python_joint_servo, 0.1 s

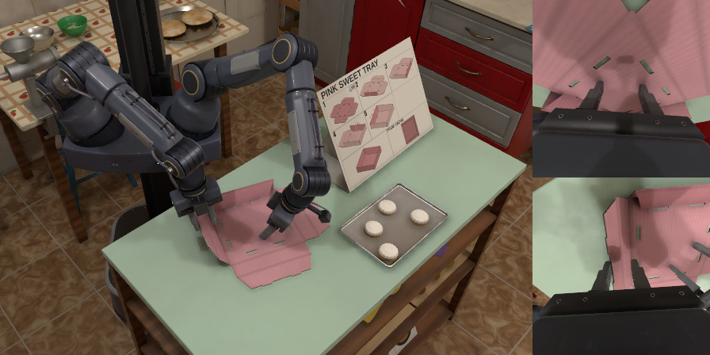R joints -41 66 -1 60 -8 64 28, 478 187 70, -4 12 -99, -30 95 13, 33. L joints 39 44 21 79 -16 73 -131, 457 350 18, -21 -41 -89, 89 -46 0, 60. Torso joints 501. Base. Camera 1361 259 1064, -72 7 -69, 8 100 1
right.servo_j([-0.717, 1.155, -0.017, 1.048, -0.144, 1.121, 0.484])
right.gripper.move(0.033)
left.servo_j([0.687, 0.773, 0.365, 1.372, -0.273, 1.273, -2.287])
left.gripper.move(0.060)
torso.move(0.501)
base.move(0.000, 0.000, 0.000)

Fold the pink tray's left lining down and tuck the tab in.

right.servo_j([-0.721, 1.167, -0.012, 1.040, -0.138, 1.114, 0.487])
right.gripper.move(0.032)
left.servo_j([0.688, 0.783, 0.362, 1.376, -0.275, 1.259, -2.286])
base.move(0.000, 0.000, -0.001)
